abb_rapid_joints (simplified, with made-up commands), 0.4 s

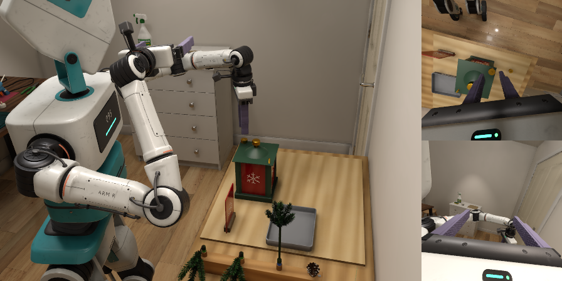R joints 78 13 -30 127 -105 66 22, 311 110 605, 17 98 -7, 98 -16 9, 128. L joints 88 48 -75 87 -92 103 -133, 513 297 238, 0 0 -100, -16 99 0, 44. Torso joints 387. Base. Camera 524 -963 924, -9 86 -50, 100 6 -7
T_ROB_R: MoveAbsJ [77.5,13.1,-29.7,127.2,-105.3,66.2,22.0], v10, fine, tool0;
T_ROB_R: g_MoveTo 128.0;
T_ROB_L: MoveAbsJ [87.9,48.4,-75.1,86.9,-92.4,103.3,-132.8], v10, fine, tool0;
T_ROB_L: g_MoveTo 43.7;
Set_torso [386.6];
Set_base [0.0,0.0,0.0];

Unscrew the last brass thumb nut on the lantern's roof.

T_ROB_L: MoveAbsJ [83.3,49.2,-76.5,88.2,-94.9,98.3,-132.7], v150, fine, tool0;
Set_base [-0.1,0.0,0.0];
